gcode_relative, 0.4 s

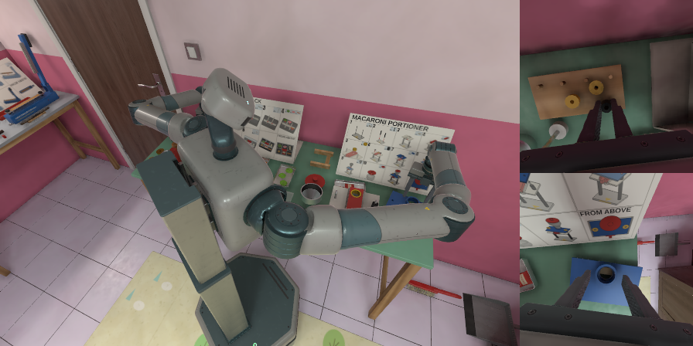R 754 -255 59, 0 0 -100, 34 -94 0, 69. L 283 738 24, 0 0 -100, 57 -82 0, 20. Base. Camera -127 -495 987, 34 60 -73, 83 -56 -7

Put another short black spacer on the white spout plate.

T2 G91 G1 X-0.2 Y-0.3 Z11.9 A0.0 B0.0 C0.0 S0.0
